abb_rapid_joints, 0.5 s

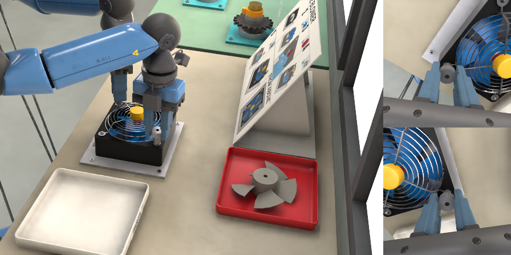R joints -20 0 104 0 -103 130, 410 -91 93, 0 1 -100, 94 -33 0, 24. L joints -35 -11 114 0 -103 -130, 315 53 93, 0 0 -100, 26 -97 0, 25. Torso joints 798. Base. Camera 435 -988 746, 4 81 -58, 100 -1 6
T_ROB_R: MoveAbsJ [-20.4,-0.4,103.8,0.4,-103.2,129.8], vmax, fine, tool0;
T_ROB_R: g_MoveTo 24.4;
T_ROB_L: MoveAbsJ [-35.0,-10.8,114.3,-0.1,-103.4,-130.2], vmax, fine, tool0;
T_ROB_L: g_MoveTo 24.6;
Set_torso [798.0];
Set_base [0.0,0.0,0.0];

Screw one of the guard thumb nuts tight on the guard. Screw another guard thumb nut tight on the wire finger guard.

T_ROB_R: MoveAbsJ [-20.1,-0.6,104.0,0.2,-103.1,165.6], vmax, fine, tool0;
T_ROB_R: g_MoveTo 0.0;
T_ROB_L: MoveAbsJ [-35.2,-10.6,114.3,-0.1,-103.6,-166.2], vmax, fine, tool0;
T_ROB_L: g_MoveTo 0.3;
Set_base [-0.1,0.0,0.0];
